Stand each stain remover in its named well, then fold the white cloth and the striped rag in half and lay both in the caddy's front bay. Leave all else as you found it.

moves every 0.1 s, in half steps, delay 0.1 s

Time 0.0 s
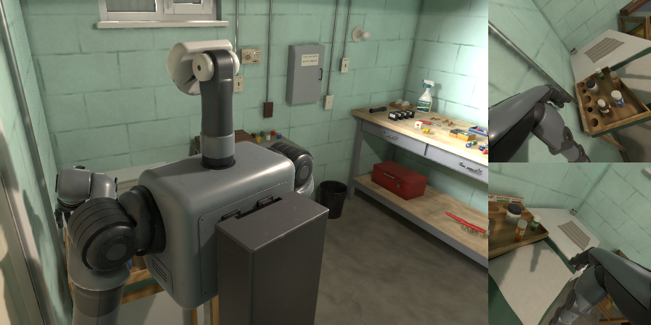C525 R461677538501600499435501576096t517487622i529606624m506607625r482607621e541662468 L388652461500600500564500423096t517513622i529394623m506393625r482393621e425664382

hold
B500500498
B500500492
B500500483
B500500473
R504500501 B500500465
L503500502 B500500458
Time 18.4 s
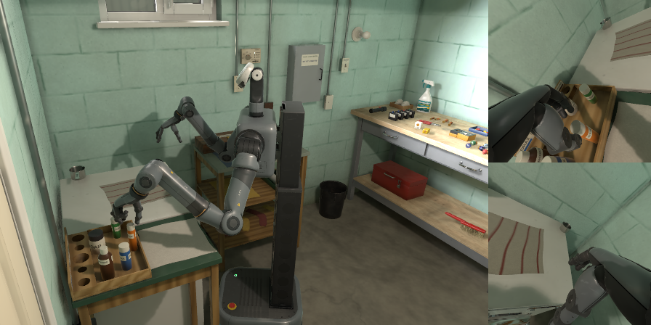C525 R403677705501600500400501506096t517487622i529606623m506607625r482607621e480698717 L398689530501600499598499480043t516482623i526423624m506424625r487460567e488695538

L500532500t500488500i499511500m500512500
L500520500t500489500i499511500m500512500
Lt500497499i500501500m500502499
Lt502487496i500505498m500506497r500500498
Lt503473490i499511496m500512494r500500497
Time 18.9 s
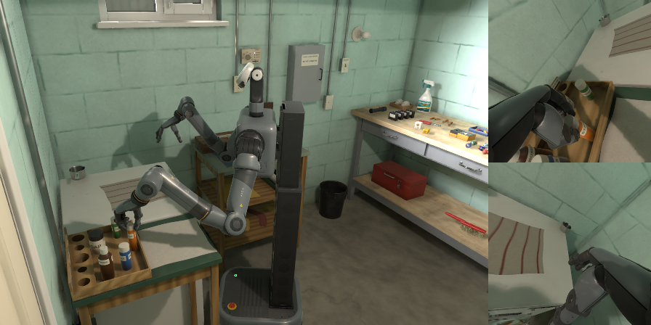C525 R403677705501600500400501506096t517487622i529606623m506607625r482607621e480698717 L399695530500600500598500480022t517472623i525433625m506434625r487460567e492697540

Lt504467485i499517494m500517492r500500497
Lt504469487r500500497
Lt504469486i499518494m500518492r500500497
Lr500500497
L500496500r500500497
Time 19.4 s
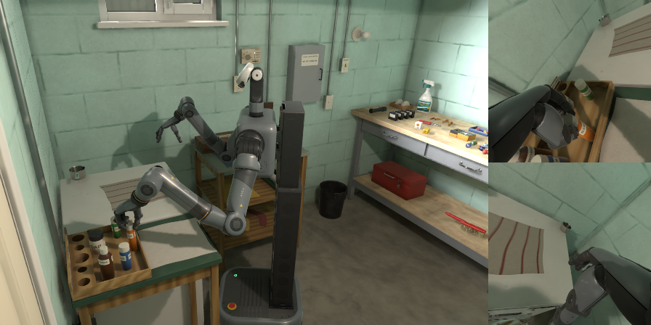C525 R403677705501600500400501506096t517487622i529606623m506607625r482607621e480698717 L398696530500600500598500480018t517469622i525434624m506435624r487460562e492697540

L500476500r500500497
L496454496
L477446477
L456450452r500499499
L439470433502500502500
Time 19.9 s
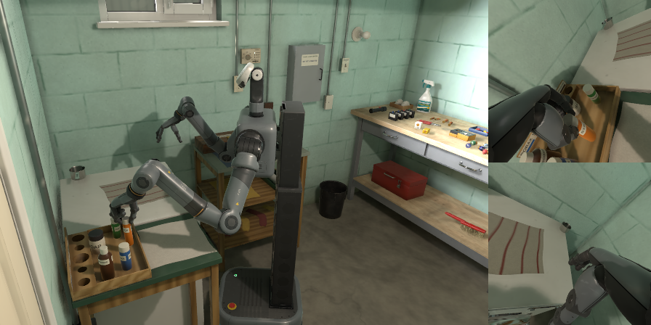C525 R403677705501600500400501506096t517487622i529606623m506607625r482607621e480698717 L395686527500600500598500479018t517469622i525434624m506435624r487460558e487694537

L430490423
L430500421r500499499
L430500423
L430500423
L433500425
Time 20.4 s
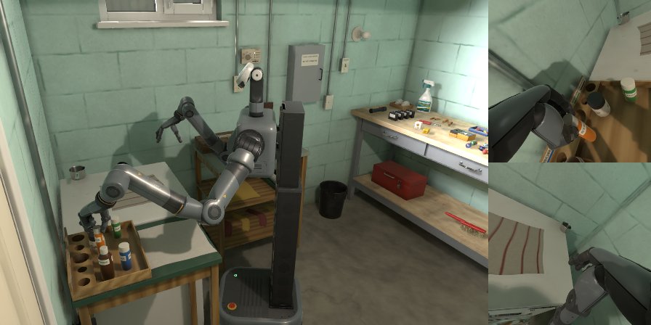C525 R403677705501600500400501506096t517487622i529606623m506607625r482607621e480698717 L376684506500600501598500479018t517469622i525434624m506435624r487458557e471679531

L443500438
L458502456
L479504475
L494506492
L500508500
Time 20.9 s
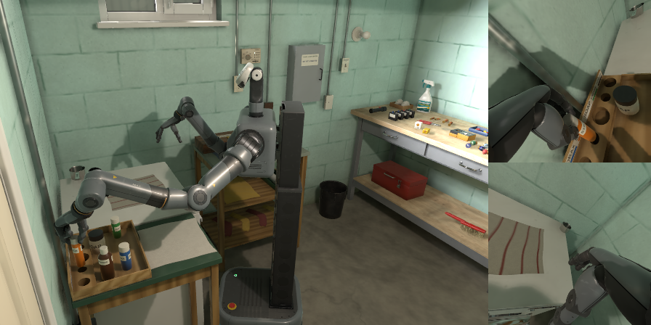C525 R403677705501600500400501506096t517487622i529606623m506607625r482607621e480698717 L365685494500600501598500479018t517469622i525434624m506435624r487458557e459664530

hold
L500504500
hold
hold
hold
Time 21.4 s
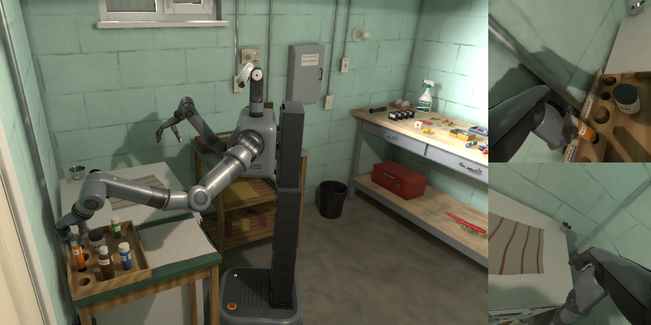C525 R403677705501600500400501506096t517487622i529606623m506607625r482607621e480698717 L365686494500600500598500479018t517469622i525434624m506435624r487458557e459665530

hold
L502504500
L504508500
L502512502
L502516502
L502526500
L502534498500500502500
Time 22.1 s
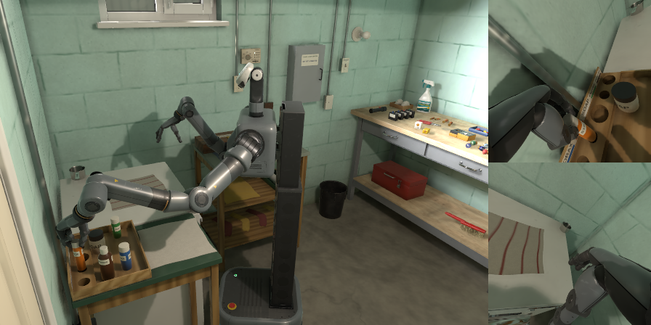C525 R403677705501600500400501506096t517487622i529606623m506607625r482607621e480698717 L365689494500600500598500479018t517469622i525434624m506435624r487458557e460667530

L504532498500500504500
L504524500502500504500
L504512500
hold
hold
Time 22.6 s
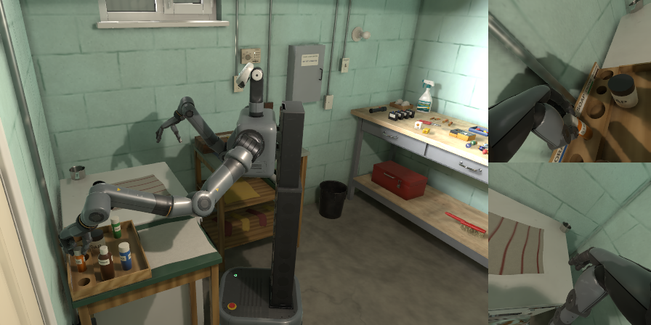C525 R403677705501600500400501506096t517487622i529606623m506607625r482607621e480698717 L366696494497600501598503479018t517469622i525434624m506435624r487458557e463671530

Lt503470487r500499499
Lt502476491i499514496m500514495
L500500500t501492498i500505499m500505499r500500501
Lt501500500i500499500m500500499r500501501
Lt501501500i500499500m500499500
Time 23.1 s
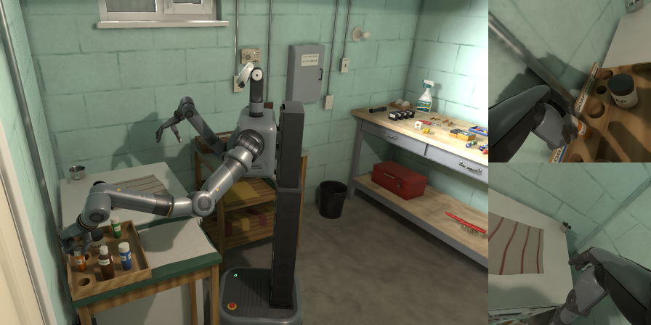C525 R403677705501600500400501506096t517487622i529606623m506607625r482607621e480698717 L366696494497600501598503479019t516469623i525434624m506434625r486457556e463671530

Lt500501500i500498500m500498500
Lt500501500i500498500m500498500
Lt500507500i501494500m500495500r500500501
Lt500508500i501493500m500494500r500501505
Li500496500m500496500r500501505
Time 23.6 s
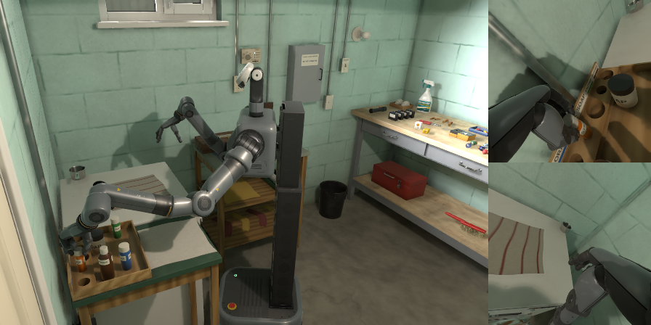C525 R403677705501600500400501506096t517487622i529606623m506607625r482607621e480698717 L366696494497600501598503479026t517473623i526430624m506431625r487458557e463671530

Li500499500r500501506
Li500501500r500501505
hold
L500496502t500500501i500501500r500500502
L500476506498502500500
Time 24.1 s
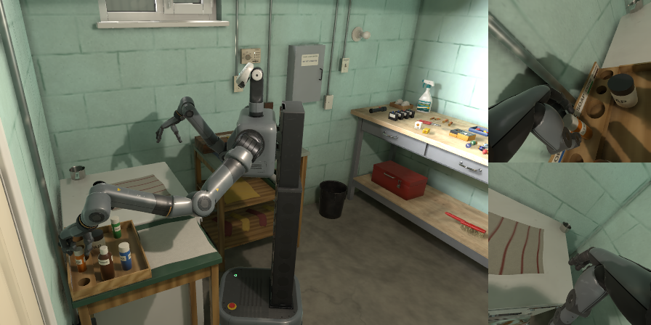C525 R403677705501600500400501506096t517487622i529606623m506607625r482607621e480698717 L366696494497600501598503479037t517479623i526426624m506427625r487460566e463671530

L499458516496506502500t500504500i500497500m500496500
L498464540490516504500t500509500i501491500m500491500
L501480564484526505500t500514500i501486500m500486500
L501494576482532507500t500512500i501488500m500488500
L499498578482532507500t500508500
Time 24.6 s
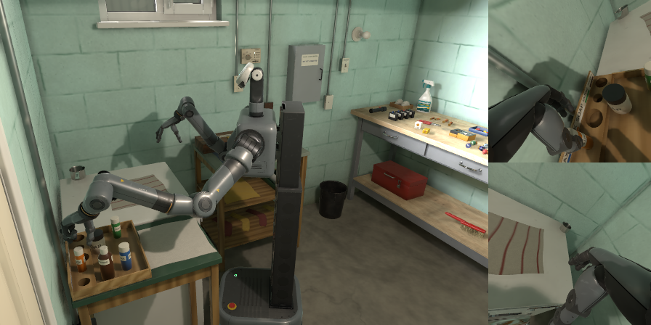C525 R403677705501600500400501506096t517487622i529606623m506607625r482607621e480698717 L366689500495600496596504471048t517485624i526421624m506421625r487460566e464673531

L500502578482532507500
L499502576482532507500
L499510576484532507500
L499520570484528505500
L500534544490518502500e509524514
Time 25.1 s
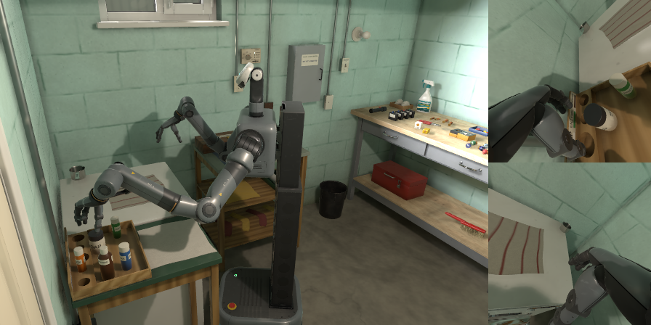C525 R403677705501600500400501506096t517487622i529606623m506607625r482607621e480698717 L365689523483597481580502440068t517496624i527412624m506411625r487460566e468680534

L501540518496508502500
L500528504
hold
hold
hold
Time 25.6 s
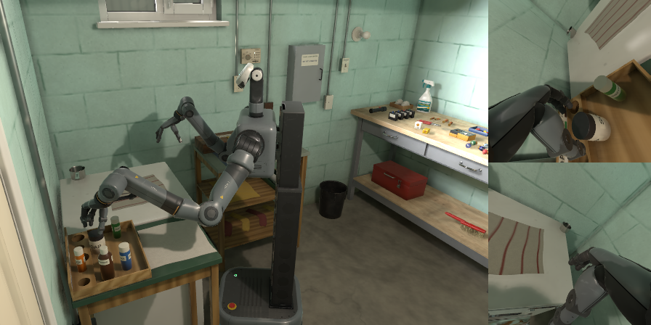C525 R403677705501600500400501506096t517487622i529606623m506607625r482607621e480698717 L365696529480595477575500434068t517496624i527412624m506411625r487460566e470684536

hold
hold
L500516500502502500500
L502532502502502498500t500497500i500504500m500503500
L502538502t500492500i499509500m500508500
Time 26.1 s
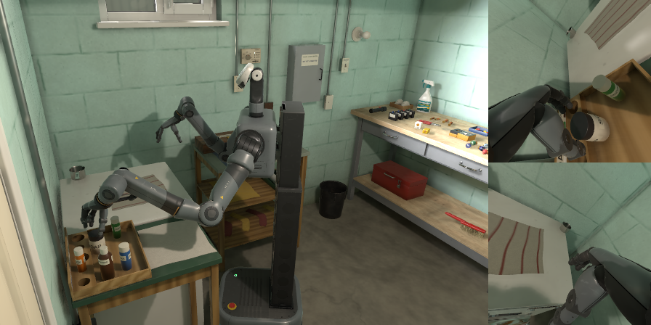C525 R403677705501600500400501506096t517487622i529606623m506607625r482607621e480698717 L365699529480596478574500433068t517496624i527412624m506411625r487460566e470685536

L500532500t500488500i499513500m500512500
L500520500t500489500i499512500m500512500
Lt500490500i500505500m500505500
Lt501503500i500499500m500505500
Lt502488498i499507499m500505498r500500499
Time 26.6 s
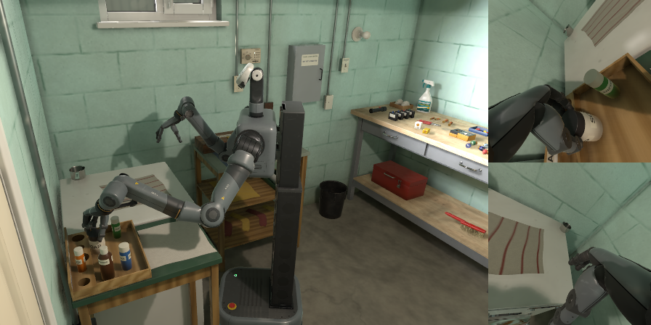C525 R403677705501600500400501506096t517487622i529606623m506607625r482607621e480698717 L365704529481596478574500433047t516486624i526423625m506424625r487460566e472686537

Lt503474494i499515497m500512496r500500497
Lt503462490i498520496m500516495
Lm500516495r500500497
Lt504462489i498522495m500518494r500500497
L500498500t505463489
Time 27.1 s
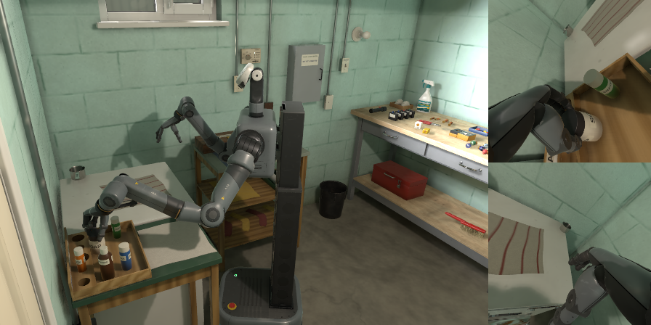C525 R403677705501600500400501506096t517487622i529606623m506607625r482607621e480698717 L365704529481596478574500433044t515485623i526424625m506426624r487460563e472686537

L500482500t505465490i498520496m500517495r500500497
L500460500t505469493i499518497m500515496
L500434496t503477495i499514497m500511497r500499497
L497420486t503481497i499512498m500509498
L486436461500500502500t502481497r500499498
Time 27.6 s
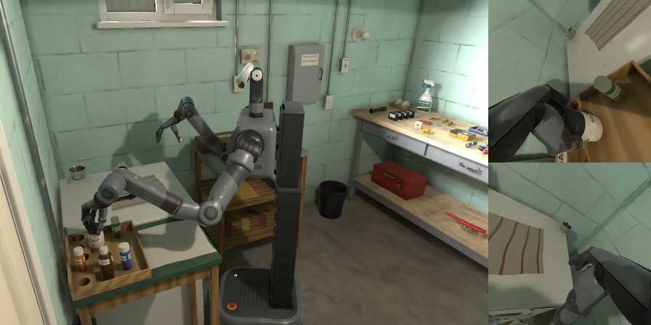C525 R403677705501600500400501506096t517487622i529606623m506607625r482607621e480698717 L365694528481596478574500433044t516485624i526424625m506426625r487459559e470684535

L475466433t502480497r500499498
L470492419t502477496i499514498m500510497r500499499
L472506421t502473494i499515497m500511496r500499499
L482522449t502471494i499516497m500513496
L493530478r500499500
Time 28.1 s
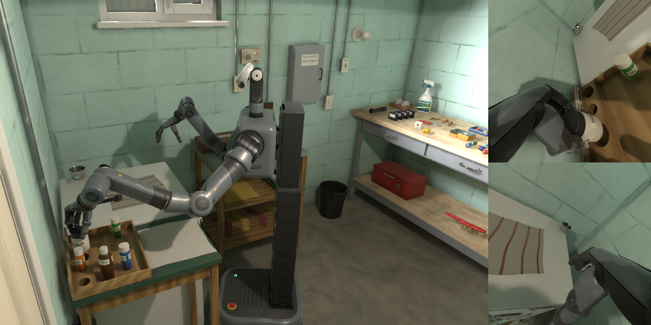C525 R403677705501600500400501506096t517487622i529606623m506607625r482607621e480698717 L359690510480596479574500433044t516486623i526424625m506426624r486458556e462672532

L498526494t503471494
L500514498
L500508500
Lt503473494m500512496
L502502502
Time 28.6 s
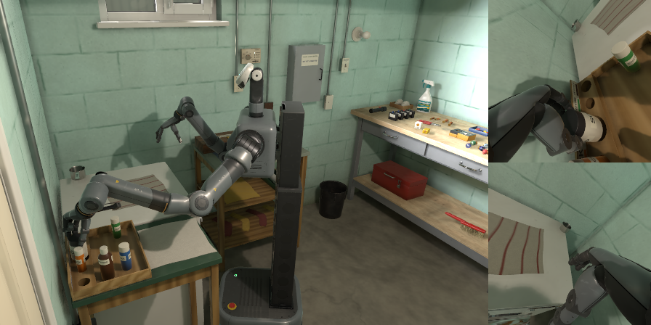C525 R403677705501600500400501506096t517487622i529606623m506607625r482607621e480698717 L358695509480596478574500433044t516485624i526424625m506426624r486457556e461672532

hold
hold
L500498500
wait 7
L502498504
L502502504
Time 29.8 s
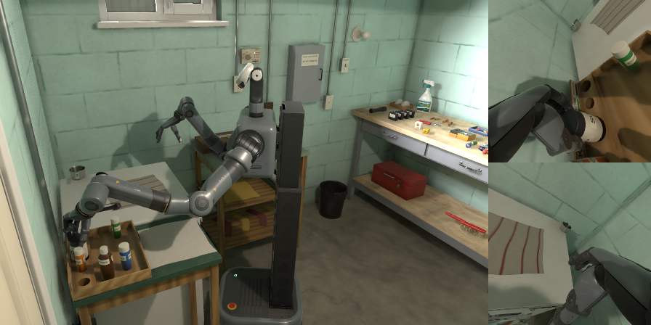C525 R403677705501600500400501506096t517487622i529606623m506607625r482607621e480698717 L358695509480596478574500433044t516485623i526424625m506426624r486457556e461672532

L502508504
L500514502
L498524498502500498500
L498532496504500498500
L498530498504500498500
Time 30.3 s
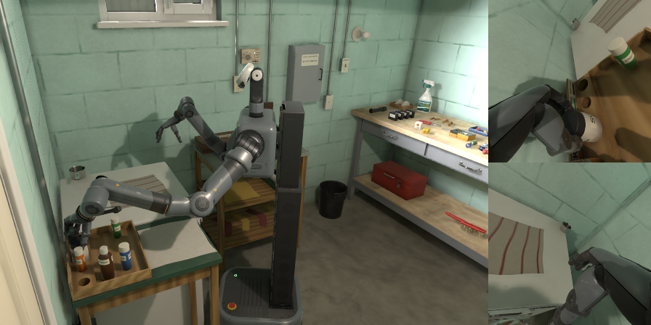C525 R403677705501600500400501506096t517487622i529606623m506607625r482607621e480698717 L358700509481596479574500433044t516485623i526424625m506426624r486457556e462673533

L500522498504500498500
L500510498
hold
hold
Lt502480497i499511498m500508498
Lt501493499i500504499m500503499
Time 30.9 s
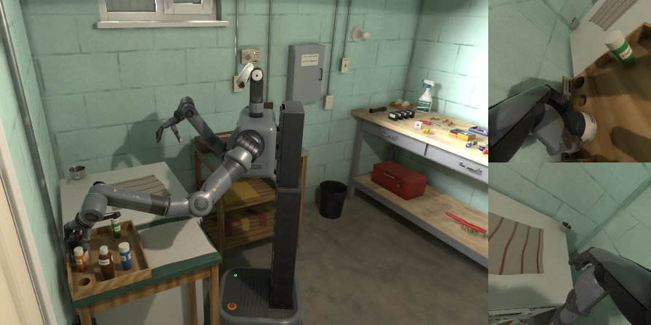C525 R403677705501600500400501506096t517487622i529606623m506607625r482607621e480698717 L358704509482597481574501433044t516485623i526424625m506426624r486457556e461673534

Lt500501500i500499500m500499500
Lt500501500i500499500m500499500
Lt500501500i500498500m500498500
Lt500502500i500498500m500498500
Lt500505500i501494500m500493500r500501502
Lt500506500i501493500m500491500r500501505
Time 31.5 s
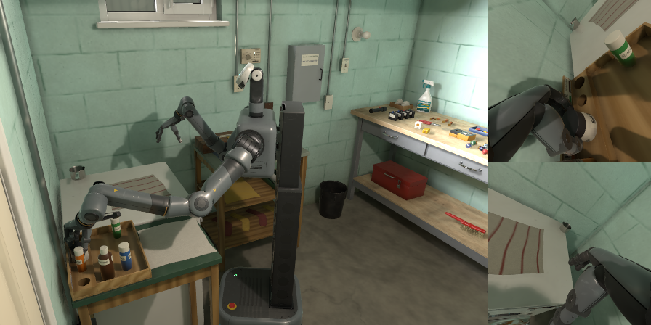C525 R403677705501600500400501506096t517487622i529606623m506607625r482607621e480698717 L358704509482597481574501433049t516488624i526422625m506424625r486457556e461673534

Lt501503500m500493500r500501505
Lt501500500i500498500r500501505
Lr500501505
Lr500501504
L500496500r500501503
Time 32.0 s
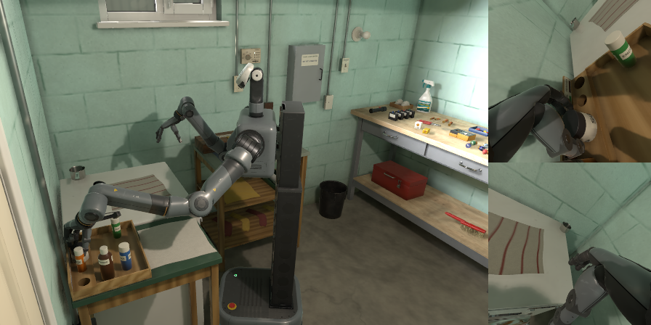C525 R403677705501600500400501506096t517487622i529606623m506607625r482607621e480698717 L358704509482597481574501433061t517492624i527415625m506415625r487459564e461673534

L500480500
L500456500
L504430500502498498500
L512418497504494498500t500497500i500502500m500503500
L529434485508486496500t500495500i499507500m500505500
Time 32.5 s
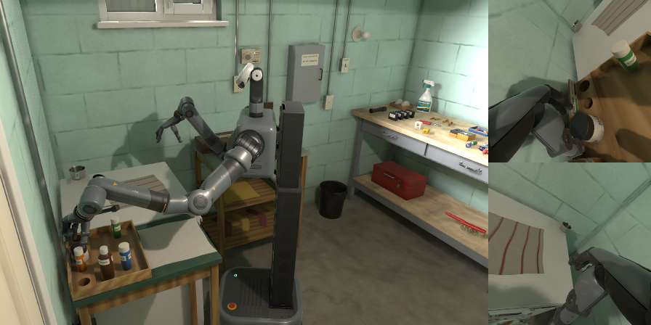C525 R403677705501600500400501506096t517487622i529606623m506607625r482607621e480698717 L358695509483597482575501434061t517492624i527415625m506415625r487460566e460670533

L547460472512476493500t500495500i499509500m500505500
L556484465514470493500t500495500i500504500m500505500
L558496465514470493500t500496500i500504500m500505500
L557500465514470491500t500496500e532522493
L557500465514470491500t500501500i500501500m500501500
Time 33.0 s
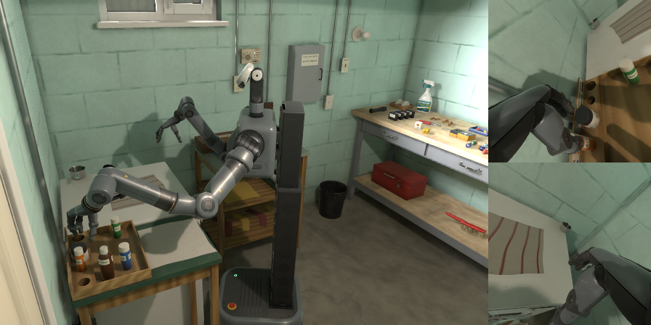C525 R403677705501600500400501506096t517487622i529606623m506607625r482607621e480698717 L370685502491599489587503452047t517486624i526423625m506422625r487460566e467672528

L557502467514470491500t500494499i500504499m500504499r500500499
L555500468512472491500t500498500i500500499m500501500r500500501
L543500474510478494500t500495500i500502500m500503500r500499500
L529500483508486496500t500501500i500498500m500499500r500500501
L514500491504494498500t500501500
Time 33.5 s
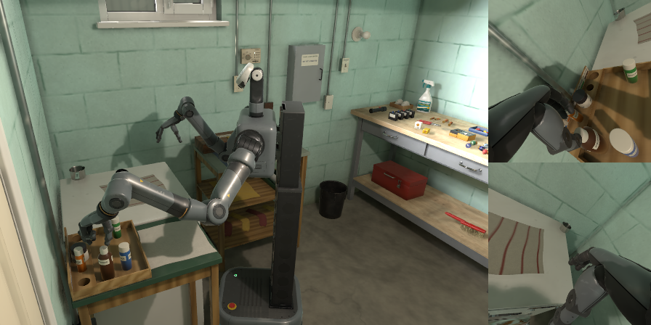C525 R403677705501600500400501506096t517487622i529606623m506607625r482607621e480698717 L385685493499600499597501477039t517481623i526426624m506426625r487460567e475677526

L504500498500498498500
hold
hold
L500516502
L502532502t500497500i500502500m500502500
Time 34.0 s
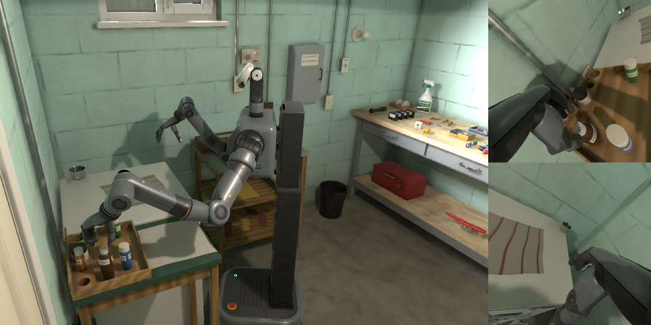C525 R403677705501600500400501506096t517487622i529606623m506607625r482607621e480698717 L387685492500600500598500480041t517482623i526424624m506425624r487460567e476677526

L502538500t500492500i499507500m500508500
L500532500t500488500i499511500m500512500
L500520500t500489500i499511500m500512500
Lt500491500i499510500m500505500
Lt500501500i500504500m500505500
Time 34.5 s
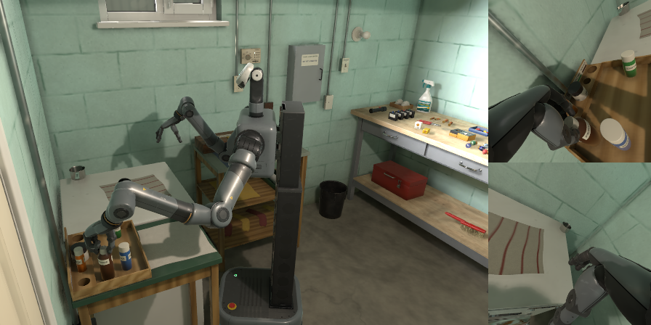C525 R403677705501600500400501506096t517487622i529606623m506607625r482607621e480698717 L387693492501600500598500479020t517472623i525434624m506436625r487460567e478680527

Lt501495498i500502499m500503499r500500499
Lt502480493i499508497m500509496r500500497
Lt504467486i499514495m500513493
Lt504466485i499516494m500515492r500500497
Lt504466485i499518493m500518491r500500497
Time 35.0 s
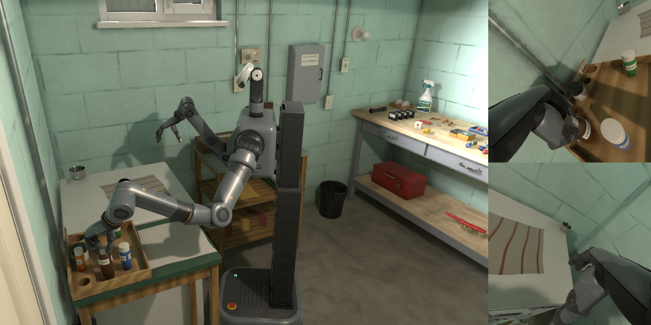C525 R403677705501600500400501506096t517487622i529606623m506607625r482607621e480698717 L387693492500600500598500479016t517470623i525437624m506438624r487460565e478680527

L500496502r500500497
L500474502r500500497
L498452508498500500500t505468486r500500497
L484444535t505469487i499517494m500517492
L467452566t504470487r500499497
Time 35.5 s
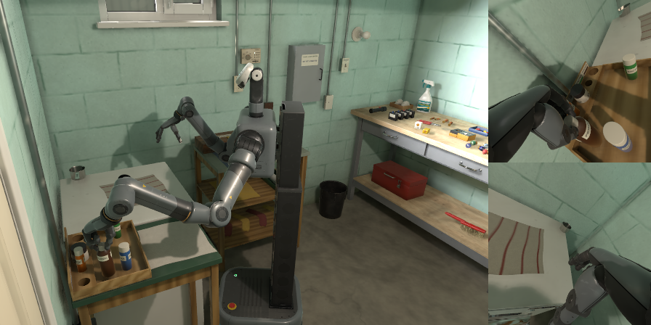C525 R403677705501600500400501506096t517487622i529606623m506607625r482607621e480698717 L387688493500600500598500480015t517469623i525437624m506438624r487460560e477678526

L452470584i499516494m500516492
L442490589t504471488m500516493
L432498585t504472489m500515493r500499499
L425500579
L419500572
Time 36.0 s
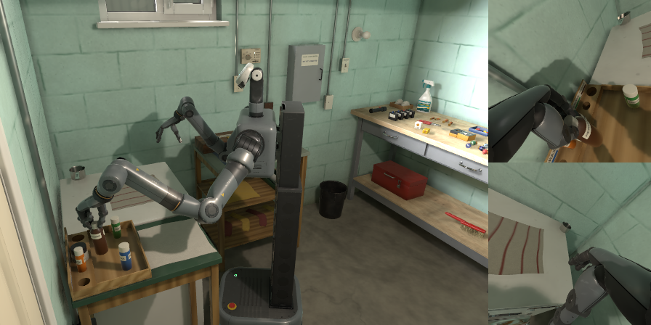C525 R403677705501600500400501506096t517487622i529606623m506607625r482607621e480698717 L373682514501600499598499479015t517469623i525437624m506438625r487459557e468678531

L415500568t503473490i499515495r500499499
L415500568t503474490
L417500566m500514493
L430498553i499514495
L450498538t503475490
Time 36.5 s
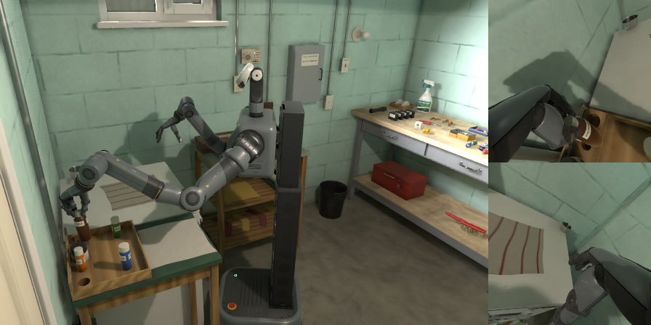C525 R403677705501600500400501506096t517487622i529606623m506607625r482607621e480698717 L350682533501600500598499479015t517469623i525437625m506438625r486457556e452670541

L475502521
L492506506
L500508498
L502504498
L502502500
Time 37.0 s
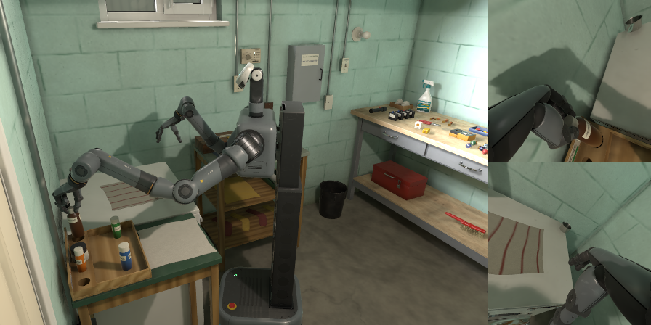C525 R403677705501600500400501506096t517487622i529606623m506607625r482607621e480698717 L343683538500600499598499479015t517469623i525437625m506438624r486457556e447667546

hold
hold
hold
L496502498
L494506498
L496510500
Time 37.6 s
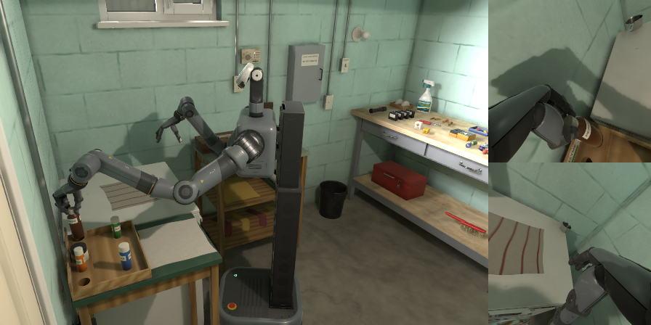C525 R403677705501600500400501506096t517487622i529606623m506607625r482607621e480698717 L343684538500600499598500479015t517469623i525437625m506438624r486457556e447667546

L500514500
L504524498500500502500
L506532498500500504500
L506530498502500506500
L506522498502500506500
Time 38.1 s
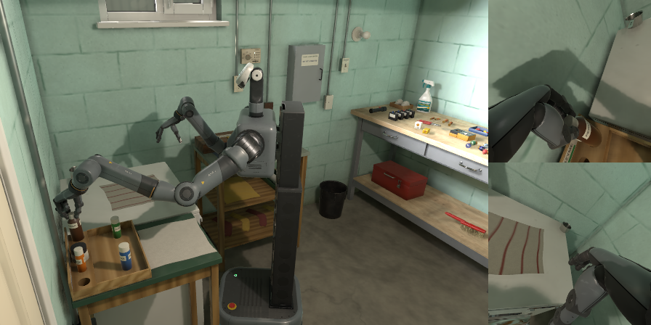C525 R403677705501600500400501506096t517487622i529606623m506607625r482607621e480698717 L343689538499600500598501479015t517469623i525437625m506438624r486457556e449670546

L504510500
hold
L500500502
hold
hold
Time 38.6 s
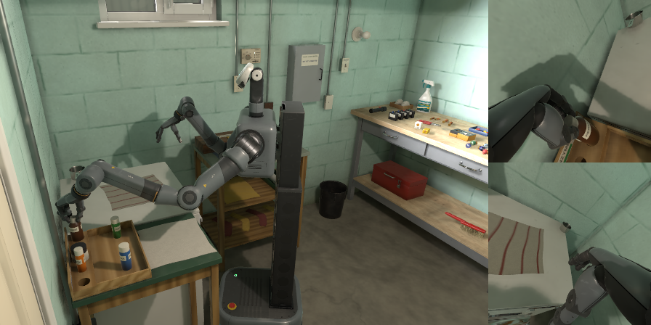C525 R403677705501600500400501506096t517487622i529606623m506607625r482607621e480698717 L343693538496600501598504479015t517469623i525437625m506438624r486457556e451673545

hold
L500500500
L500502500
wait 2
Lt502487496i499508498m500507497
Lt500499500i500501500m500501500
Lt500501500i500499500m500499500
Lt500501500i500498500m500498500
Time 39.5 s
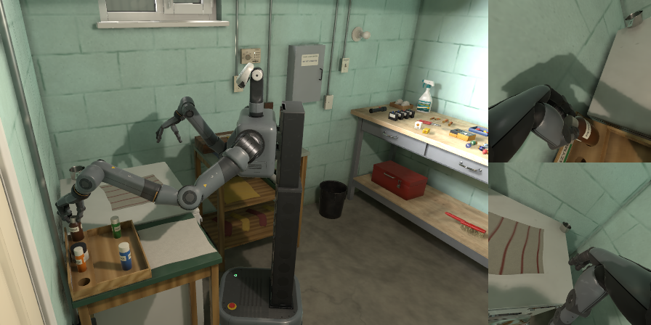C525 R403677705501600500400501506096t517487622i529606623m506607625r482607621e480698717 L343693538496600501598504479017t517470623i525436625m506438625r486457556e451673545

Lt500501500i500498500m500498500
Lt500502500i500497500m500497500
Lt500507500i501493500m500492500r500501504
Li501494500r500503506
Li500497500r500503507
